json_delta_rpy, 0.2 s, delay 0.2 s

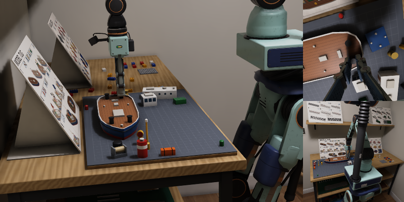R 521 -33 892, 0 0 -100, -1 -100 0, 14. Base. Camera 646 1596 1321, -13 -95 -28, -99 15 -4

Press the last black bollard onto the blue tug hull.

{"arm": {"position": {"x": 0.0, "y": -0.1, "z": -2.0}, "grip": 0.21}}
